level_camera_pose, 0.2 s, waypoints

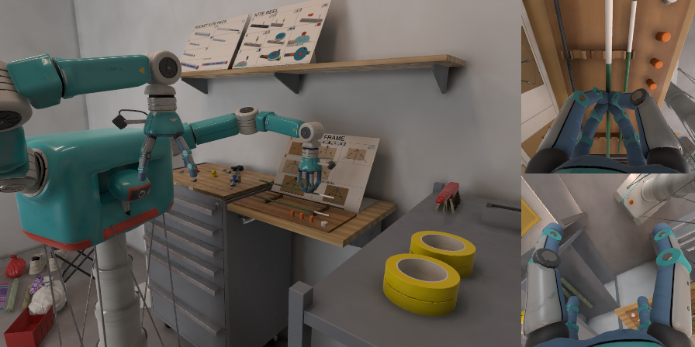R -209 162 712, 0 100 0, 44 0 90, 126, tips 0 -73 123, 72 0 123, 0 72 123, -72 0 123. L 177 342 1153, -1 100 1, 6 1 -100, 0, tips 0 7 120, 6 0 121, 0 -7 121, -7 0 121. Base. Camera 431, 0 24 97, 100 0 0
R448540428500600500544500590126t500500500i500500500m500500500r500500500 L544586538499600501506501400000t500500500i500500500m500500500r500500500 B500500500

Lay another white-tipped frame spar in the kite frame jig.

L544585538499600501506501400000t500477480i464500463m500534465r536500464
